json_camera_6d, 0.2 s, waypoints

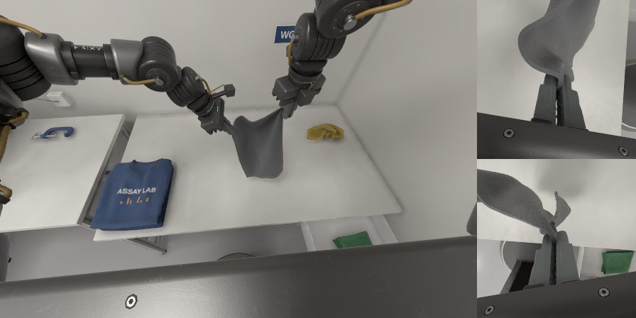R 143 -133 506, -1 43 90, 92 -35 18, 3. L -27 -100 595, 50 37 78, -2 91 -42, 4. Base. Head -5 55. Camera 1573, 0 -57 -82
{"right": {"position": [0.143, -0.133, 0.506], "rotation": [-0.396, -0.830, 0.392, 0.918, -0.353, 0.180], "gripper": 0.003}, "left": {"position": [-0.027, -0.100, 0.595], "rotation": [0.863, -0.195, -0.466, -0.021, 0.908, -0.418], "gripper": 0.004}, "base": [0.000, 0.000, 0.000], "head": [-0.086, 0.961]}

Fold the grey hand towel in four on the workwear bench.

{"right": {"position": [0.146, -0.137, 0.510], "rotation": [-0.552, -0.762, 0.337, 0.834, -0.501, 0.232], "gripper": 0.001}, "left": {"position": [-0.034, -0.109, 0.581], "rotation": [0.902, -0.169, -0.396, -0.001, 0.919, -0.395], "gripper": 0.006}, "base": [0.000, 0.000, 0.000], "head": [-0.084, 0.960]}
